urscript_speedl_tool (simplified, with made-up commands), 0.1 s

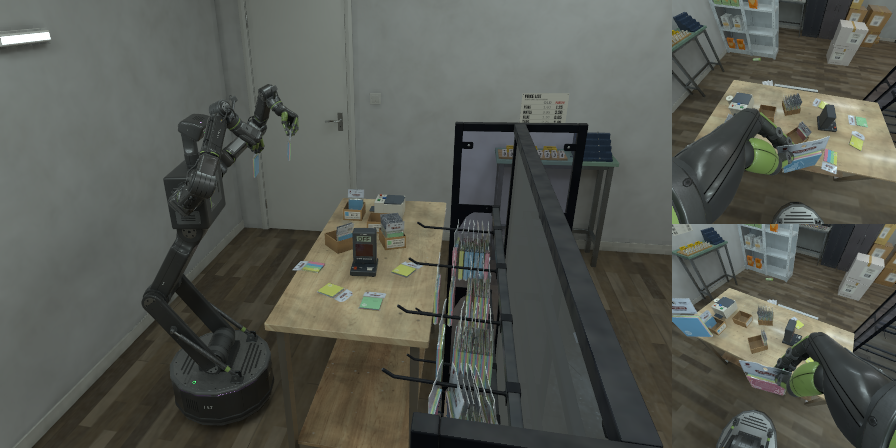R -348 541 1991, -6 87 49, 98 14 -13, 0, tips 15 42 124, 24 53 126, 6 54 125, -10 43 56, -22 42 51. L -234 560 2309, -1 80 -60, -96 -18 -23, 0, tips 15 -39 124, 25 -50 126, 6 -51 125, -10 -43 56, -22 -41 51. Base. Camera 1091, -2 40 91, 100 4 0

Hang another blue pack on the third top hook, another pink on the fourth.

right: speedl(in_tool([-0.018, -0.066, -0.019, 0.05, -0.02, -0.15]), a=5)
right: rq_move(255)
right: set_thumb([0.000, 0.000, 0.000])
right: set_index([0.000, 0.000, 0.000])
right: set_middle([0.000, 0.000, 0.000])
right: set_ring([0.000, 0.000, 0.000])
right: set_little([0.000, 0.000, 0.000])
left: speedl(in_tool([0.016, 0.250, 0.008, -0.24, -0.35, 0.57]), a=5)
left: rq_move(255)
left: set_thumb([0.000, 0.000, 0.000])
left: set_index([0.000, 0.000, 0.000])
left: set_middle([0.000, 0.000, 0.000])
left: set_ring([0.000, 0.000, 0.000])
left: set_little([0.000, 0.000, 0.000])
set_base([0.000, 0.000, 0.00])
